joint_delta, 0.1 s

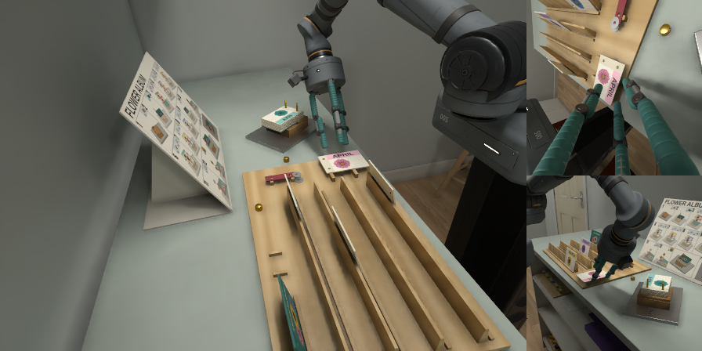R joints -32 103 56 78 -19 102 13, 340 -156 53, 1 64 -77, 86 -40 -32, 47. Torso joints 748. Camera 606 514 461, -9 -81 -58, -98 17 -9

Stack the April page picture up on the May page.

R451543454527517468550510
